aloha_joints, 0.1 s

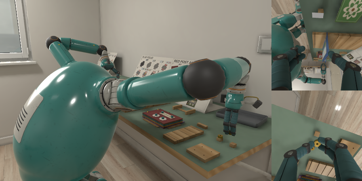R joints 102 117 -66 110 -71 88 0, 417 -465 64, 2 1 -100, -94 -34 -2, 8, tips 0 -14 145, 12 11 146, -12 11 147. L joints 83 140 -49 130 -15 70 6, 307 269 148, -3 -64 -77, 100 -4 0, 62, tips 0 40 146, 12 -39 147, -12 -39 147. Torso joints 319. Base. Camera -255 -822 378, 55 80 -24, 83 -56 0
[1.456, 2.450, -0.860, 2.273, -0.270, 1.224, 0.107, 0.49, 0.000, 0.040, 0.146, 0.012, -0.039, 0.147, -0.012, -0.039, 0.147, 1.775, 2.050, -1.160, 1.926, -1.245, 1.528, 0.002, 0.06, 0.000, -0.014, 0.145, 0.012, 0.011, 0.146, -0.012, 0.011, 0.147, 0.319, 0.000, 0.000, 0.000]

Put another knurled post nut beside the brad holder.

[1.456, 2.450, -0.860, 2.273, -0.270, 1.224, 0.107, 0.49, 0.000, 0.040, 0.146, 0.012, -0.039, 0.147, -0.012, -0.039, 0.147, 1.769, 2.048, -1.166, 1.922, -1.248, 1.517, -0.004, 0.00, 0.000, -0.006, 0.143, 0.012, 0.006, 0.144, -0.012, 0.004, 0.145, 0.319, 0.000, 0.000, 0.000]
